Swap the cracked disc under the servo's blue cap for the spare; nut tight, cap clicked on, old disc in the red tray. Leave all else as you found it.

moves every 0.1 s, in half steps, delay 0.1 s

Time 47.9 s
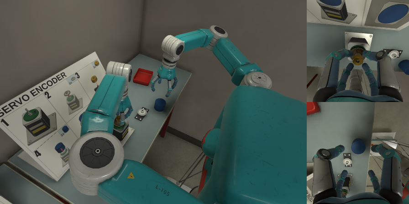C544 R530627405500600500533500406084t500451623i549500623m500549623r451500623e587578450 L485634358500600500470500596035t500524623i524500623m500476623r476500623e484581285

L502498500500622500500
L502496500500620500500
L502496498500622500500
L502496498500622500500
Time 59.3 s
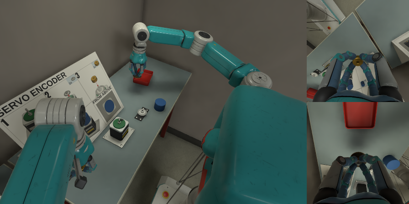C544 R498630439500600500553500415012t500489623i513500623m500515623r488500623e570583442 L467619300500600500468500405016t500514622i515500622m500485622r485500622e483568229

R519508604500490500500
R519510602502490502500i486501493m499487494r509501496
R518532594502492500500i486501493m499487494r509501496
R515546580i486501493m498487494r509501496
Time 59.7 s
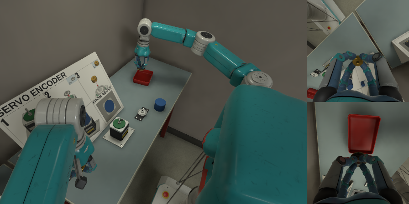C544 R502634461500600500559500419012t500489623i513500623m500515623r487500623e572585444 L467619300500600500468500405016t500514622i515500622m500485622r485500622e483568229

R510554547t500509495i486501492m498486493r510501495
R506546519i486501492m498486493r510501495
R504526504i486501492m498486493r510501495
Ri485501492m498485492r511501494
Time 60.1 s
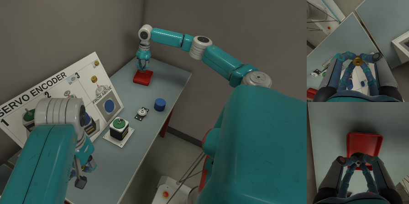C544 R503644468500600500559500420012t500489623i513500623m500515623r487500623e572590444 L467619300500600500468500405016t500514622i515500622m500485622r485500622e483568229

Rt499510495i485502492m498485492r511502494
Ri485502492m498485492r511502494
R504498498i484502492m498484492r511502494
R515510493t499510494i484502491m498484491r511502494
R525524490500502502500t499510494i484502491m497484491r511502494
